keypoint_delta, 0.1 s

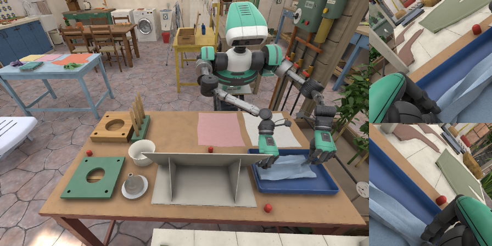R 335 643 476, -12 98 -16, 4 -15 -99, 0, tips 14 35 124, 20 48 124, 4 51 124, -13 46 122, -28 49 109. L 536 635 491, -14 98 -13, 16 15 98, 0, tips 12 -45 124, 22 -52 126, 3 -52 127, -13 -47 122, -27 -49 109. Base. Camera 696, -2 63 77, 100 3 0

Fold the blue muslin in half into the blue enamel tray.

R501511504498500511498502511t502512496i500492497m500499499r500500500l501500500 L502514506500501519498502510t504486495i498515494m502508496r500500500l500499500 B500500500
